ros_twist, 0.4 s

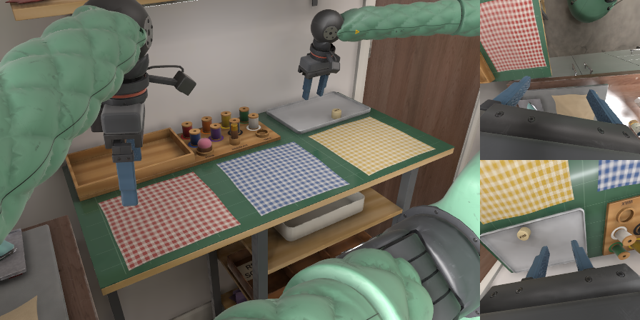R 752 -174 108, 20 0 -98, 2 100 0, 43. L 378 469 253, 3 7 -100, -94 34 0, 110. Base. Camera -142 564 574, 75 -40 -52, -49 -87 -4

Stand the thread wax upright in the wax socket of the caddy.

right_twist: {linear: {x: -0.013, y: -0.188, z: -0.022}, angular: {x: 0.00, y: 0.05, z: 0.01}}
right_gripper: {position: 0.046}
left_twist: {linear: {x: 0.000, y: 0.000, z: 0.000}, angular: {x: 0.00, y: 0.00, z: 0.00}}
left_gripper: {position: 0.110}
cmd_vel: {linear: {x: 0.000, y: 0.000}, angular: {z: 0.000}}
